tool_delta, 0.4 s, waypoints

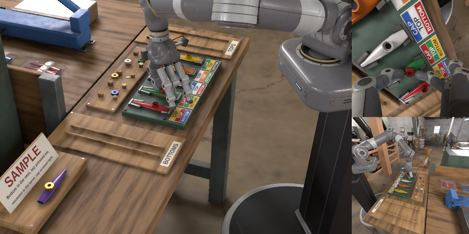R -28 953 1403, 9 99 -14, 53 -17 -83, 23, tips 0 -25 158, 30 95 176, 0 21 160, -30 95 176. Base. Camera 976, 0 60 80, 100 -1 0

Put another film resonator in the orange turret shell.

R500500498500500500504t500498500i500522487m500503500r500522487 B500500500
